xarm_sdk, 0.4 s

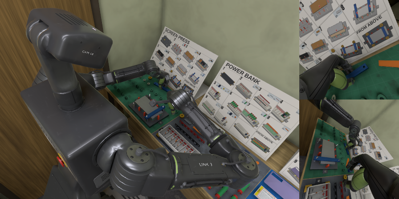R 445 -16 144, 15 1 -99, 62 78 10, 36, tips 15 21 125, 23 72 125, 6 72 125, -10 41 66, -21 39 59. L 631 213 16, 0 0 -100, -100 -9 0, 14, tips 15 -29 125, 24 -58 126, 7 -59 126, -10 -40 65, -21 -39 59. Base. Camera -83 -402 862, 49 50 -72, 72 -69 1
right.set_servo_cartesian([444.5, -15.6, 143.9, 174.3, 6.3, 140.6])
right.set_gripper_position(319)
right.move_thumb(14.9, 21.3, 124.6)
right.move_index(23.1, 72.2, 125.5)
right.move_middle(6.2, 72.5, 125.0)
right.move_ring(-9.9, 40.6, 65.6)
right.move_little(-21.3, 39.5, 59.3)
left.set_servo_cartesian([630.9, 212.8, 16.4, 179.9, 0.2, -85.0])
left.set_gripper_position(125)
left.move_thumb(14.9, -29.4, 124.6)
left.move_index(24.0, -58.4, 125.6)
left.move_middle(6.7, -58.7, 125.7)
left.move_ring(-9.7, -40.3, 65.2)
left.move_little(-21.3, -39.0, 58.6)
base.move(0.0, 0.0, 0.0)

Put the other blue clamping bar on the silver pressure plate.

right.set_servo_cartesian([465.6, -48.0, 139.4, 172.9, 7.1, 129.5])
right.move_thumb(14.8, 21.0, 124.6)
right.move_index(24.1, 72.2, 125.5)
right.move_middle(6.1, 72.1, 125.1)
right.move_ring(-10.0, 40.2, 65.8)
right.move_little(-20.7, 39.6, 59.4)
left.set_servo_cartesian([598.8, 209.6, 60.3, 180.0, 0.2, -101.7])
left.set_gripper_position(0)
left.move_thumb(16.3, -42.3, 120.9)
left.move_index(22.9, -51.2, 123.5)
left.move_middle(5.5, -52.6, 122.8)
left.move_ring(-9.6, -40.2, 61.1)
left.move_little(-20.4, -39.7, 54.7)
